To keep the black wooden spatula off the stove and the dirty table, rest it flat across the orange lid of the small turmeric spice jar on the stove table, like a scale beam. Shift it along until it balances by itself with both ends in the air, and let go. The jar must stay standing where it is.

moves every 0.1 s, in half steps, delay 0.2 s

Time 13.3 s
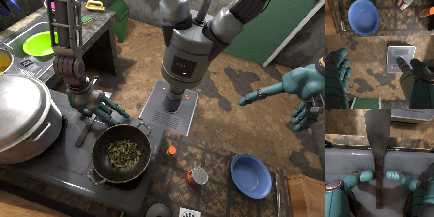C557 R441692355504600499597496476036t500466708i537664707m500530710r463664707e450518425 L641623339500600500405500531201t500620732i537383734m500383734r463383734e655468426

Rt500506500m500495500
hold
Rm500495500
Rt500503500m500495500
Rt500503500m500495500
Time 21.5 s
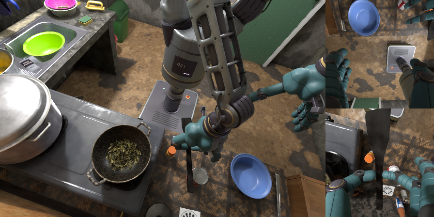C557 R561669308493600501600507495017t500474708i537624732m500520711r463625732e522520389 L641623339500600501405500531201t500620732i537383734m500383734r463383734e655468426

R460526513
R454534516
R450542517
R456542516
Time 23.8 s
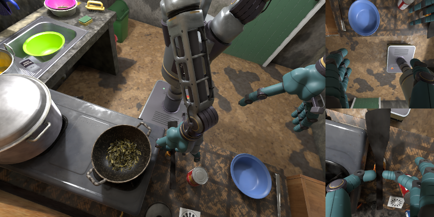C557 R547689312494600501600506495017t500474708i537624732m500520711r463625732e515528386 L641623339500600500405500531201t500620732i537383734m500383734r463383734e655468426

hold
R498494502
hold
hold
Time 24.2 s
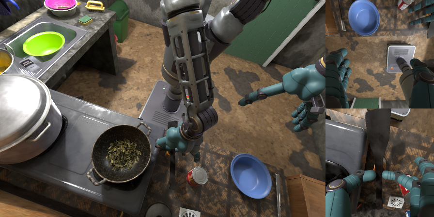C557 R547689312494600500600506495017t500474708i537624732m500519710r463625732e515528386 L641623339500600500405500531201t500620732i537383734m500383734r463383734e655468426

hold
Rt500502499m500497498
Rt500501500m500499500
Rt500499500m500501500
Rt500498500m500502500
Rt500497500m500503500
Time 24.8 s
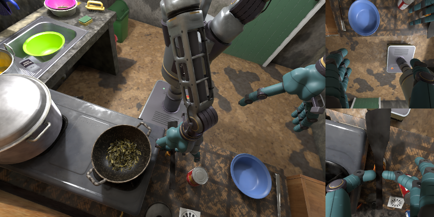C557 R547690312494600501600506495017t500474708i537624732m500519710r463625732e515528386 L641623339500600500405500531201t500620732i537383734m500383734r463383734e655468426

Rt500499499i500518491m500504500r500518491
Ri500522488r500522488
Ri500522487r500522487
Rt500501500i500521485m500501501r500521486
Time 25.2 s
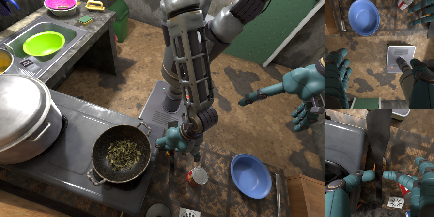C557 R547690312494600501600506495022t500471708i537628731m500522710r463629730e515528386 L641623339500600500405500531201t500620732i537383734m500383734r463383734e655468426

Ri500517487r500516488
Ri500513490r500512491
Rr500505495
Ri500503497
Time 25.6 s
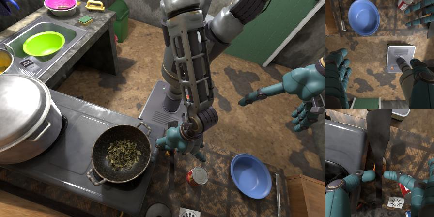C557 R547690312494600501600506495024t500472708i537657712m500524711r463659711e515528386 L641623339500600500405500531201t500620732i537383734m500383734r463383734e655468426

Ri500501499r500506494
Rr500504496
Rt500495500m500505500
Rt500490500m500511500r500504496
Rt500486506m500515508r500504496
Rt500485515m500512514r500504496
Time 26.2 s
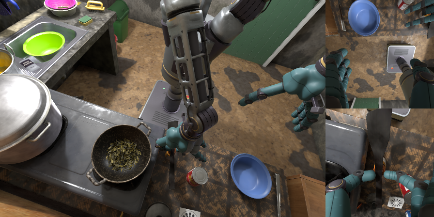C557 R547690312494600501600506495025t500472708i537664706m500525711r463658712e515528386 L641623339500600500405500531201t500620732i537383734m500383734r463383734e655468426

Rt500484522m500517522r500504496
Rt500484517m500517515r500504496
Rt500484509m500519508r500504496
Rt500488503r500505496
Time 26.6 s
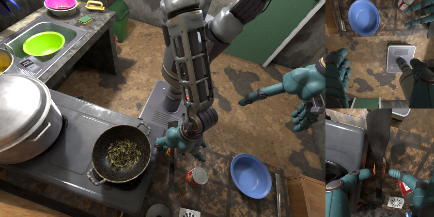C557 R547690312494600501600506495062t500454722i537664706m500544726r463655714e515528386 L641623339500600500405500531201t500620732i537383734m500383734r463383734e655468426

Rt500488501
Rt500490499r500507494
Rt500490498r500506494
Rt500487499r500506494
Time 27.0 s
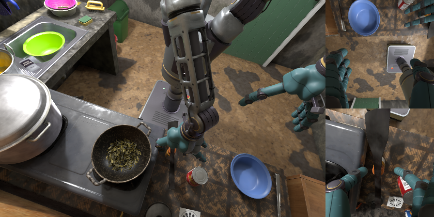C557 R548689312494600500600506495090t500444731i537664706m500562734r463655715e515527386 L641623339500600500405500531201t500620732i537383734m500383734r463383734e655468426

Rt500486500r500506494
Rt500485501r500506494
Rt500485502
Rt500484502
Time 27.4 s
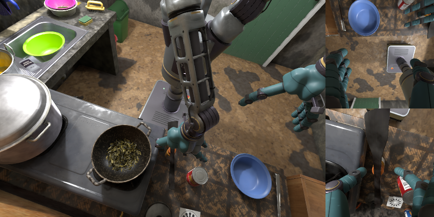C557 R548689312494600500600506496094t500441729i537664706m500563734r463657713e515528386 L641623339500600500405500531201t500620732i537383734m500383734r463383734e655468426

R487492505t500484502r500507494
R485480505t500484502r500507494
R485462505t500484502
R487442505t500487501r500505495
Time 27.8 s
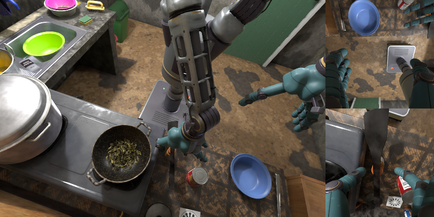C557 R548689312494600500600506496096t500438730i537664706m500563734r463657713e515527386 L641623339500600500405500531201t500620732i537383734m500383734r463383734e655468426

R495420503t500501500
R500400502t500508500r500504496
R502392502t500509500r500506494
R500394502r500506494
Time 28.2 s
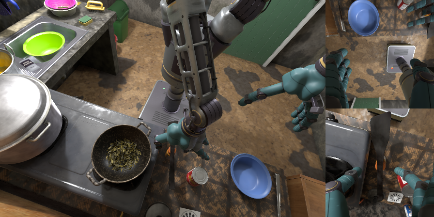C557 R546678312494600500600506495109t500425732i537664707m500563734r463660710e513520390 L640623339500600501405500531201t500620732i537383734m500383734r463383734e655468426

R498408502
R498428502r500506494 L497496503
R498452502
R498476502502500502500
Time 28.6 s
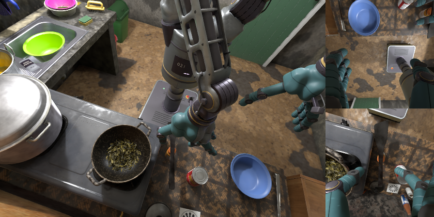C557 R547658312494600499600506496101t500433732i537664707m500563734r463660710e511509397 L641623339500600501405500531201t500620732i537383734m500383734r463383734e655468426

hold
hold
hold
hold
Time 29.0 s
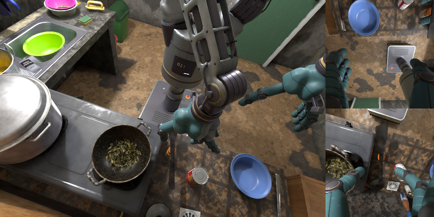C557 R547652312493600500600507496101t500434732i537664707m500563734r463660710e511507399 L641623339500600501405500531201t500620732i537383734m500383734r463383734e655468426

hold
hold
hold
hold
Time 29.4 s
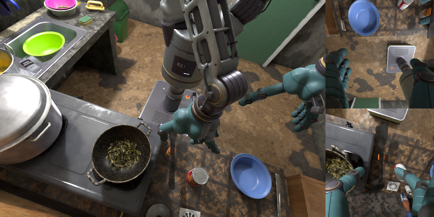C557 R547652312493600501600507496101t500434732i537664707m500563734r463660710e511507398 L641623339500600500405500531201t500620732i537383734m500383734r463383734e655468426

hold
hold
hold
hold
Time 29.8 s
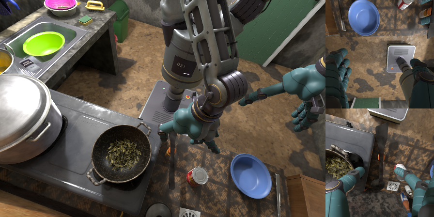C557 R547652312493600501600507496101t500434732i537664707m500563734r463660710e511507398 L641623339500600500405500531201t500620732i537383734m500383734r463383734e655468426

done
